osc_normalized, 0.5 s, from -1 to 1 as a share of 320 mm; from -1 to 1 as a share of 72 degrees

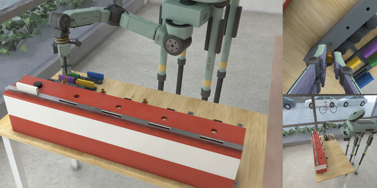R 625 -372 925, 0 0 -100, -53 -85 0, 11. Base. Camera 1514 627 1679, -69 -45 -56, -55 83 2

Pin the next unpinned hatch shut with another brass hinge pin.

[0.003, 0.108, 0.250, 0.002, 0.006, 0.032, 1.00, 0.000, 0.000, 0.000]
